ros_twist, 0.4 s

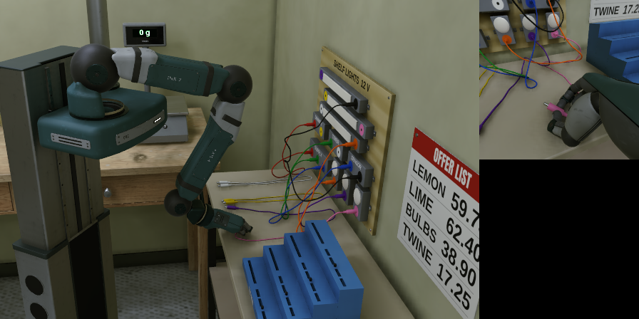R 319 274 5, 3 71 -71, 100 -4 0, 0, tips 19 36 106, 19 56 107, 6 45 63. Base. Camera 879 -1002 854, -37 83 -41, 91 41 2

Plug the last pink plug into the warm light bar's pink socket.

twist: {linear: {x: 0.073, y: 0.024, z: 0.180}, angular: {x: 0.07, y: 0.29, z: -0.27}}
gripper: {position: 0.000}
thumb: {thumb_x: 0.000, thumb_y: 0.000, thumb_z: 0.000}
index: {index_x: 0.000, index_y: 0.000, index_z: 0.000}
middle: {middle_x: 0.000, middle_y: 0.000, middle_z: 0.000}
cmd_vel: {linear: {x: 0.000, y: 0.000}, angular: {z: 0.000}}
